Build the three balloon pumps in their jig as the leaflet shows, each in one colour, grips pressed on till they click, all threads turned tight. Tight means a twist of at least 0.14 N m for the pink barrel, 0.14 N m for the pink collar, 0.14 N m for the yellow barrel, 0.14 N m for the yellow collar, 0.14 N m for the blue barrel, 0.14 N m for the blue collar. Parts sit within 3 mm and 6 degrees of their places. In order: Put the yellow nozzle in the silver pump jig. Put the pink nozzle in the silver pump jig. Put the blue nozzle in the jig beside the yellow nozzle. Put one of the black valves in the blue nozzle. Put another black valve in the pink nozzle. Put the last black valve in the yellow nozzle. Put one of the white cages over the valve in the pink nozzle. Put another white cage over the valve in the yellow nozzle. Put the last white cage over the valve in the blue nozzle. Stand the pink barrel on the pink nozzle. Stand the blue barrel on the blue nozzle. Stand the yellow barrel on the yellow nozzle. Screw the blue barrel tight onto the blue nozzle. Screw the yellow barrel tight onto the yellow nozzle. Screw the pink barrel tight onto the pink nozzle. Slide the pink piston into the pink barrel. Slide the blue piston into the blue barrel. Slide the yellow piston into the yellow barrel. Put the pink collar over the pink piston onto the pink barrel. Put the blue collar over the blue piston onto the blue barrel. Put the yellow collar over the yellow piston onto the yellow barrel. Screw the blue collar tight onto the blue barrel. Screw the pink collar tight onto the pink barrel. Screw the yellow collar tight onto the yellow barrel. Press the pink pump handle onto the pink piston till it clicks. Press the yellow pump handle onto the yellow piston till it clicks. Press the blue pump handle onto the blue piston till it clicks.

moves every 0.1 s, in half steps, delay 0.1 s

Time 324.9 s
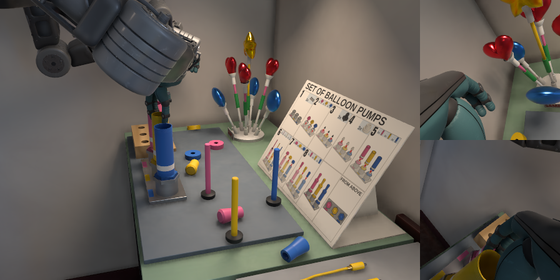C523 R465585485499600499460500592037t515520624i524572625m506573625r490542557e471525376 L478571575500600500437500422056t515489625i523418626m506417625r490460566e377552539

R497502501502602501500
R499500502503604499500
R501500503503608499500
R501500503503610499500
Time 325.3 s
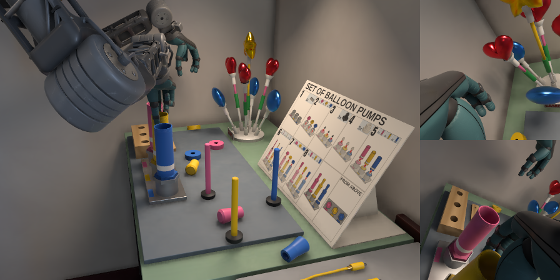C523 R464585485499600500522501598037t515520624i524572625m506573625r490543556e460533371 L477571575500600500437500422056t515489625i523418626m506417625r490460566e377552539

R501500503503612499500
R502500501501612498500
R502500501500612500500
R502500501500600500500e421540584
